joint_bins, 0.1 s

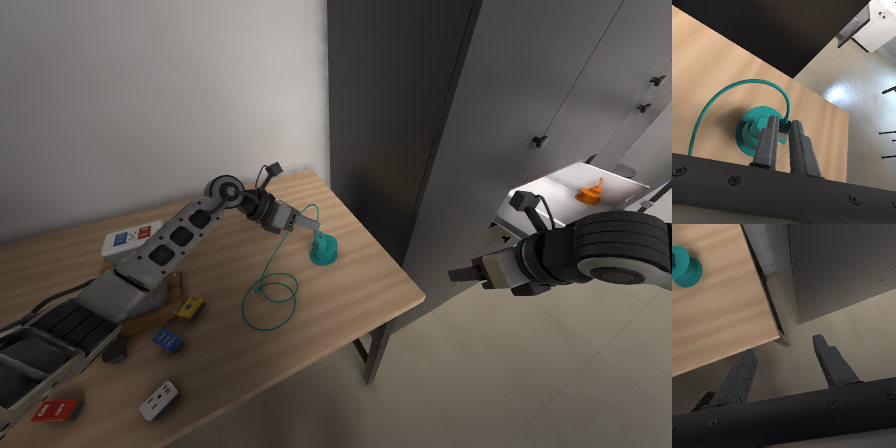R joints 108 70 -122 133 60 -51 -132, 414 -217 270, 48 22 -85, 42 -91 0, 64. L joints 37 33 -32 91 -103 65 -16, 540 107 242, 33 -71 -62, -72 -62 31, 13. Torso joints 445. Base. Head 6 42. Camera 123 8 625, 74 7 -67, 10 -100 0

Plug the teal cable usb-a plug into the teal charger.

128 128 128 128 128 128 128 147 129 127 127 125 131 127 110 0 128 128 128 128 128 128
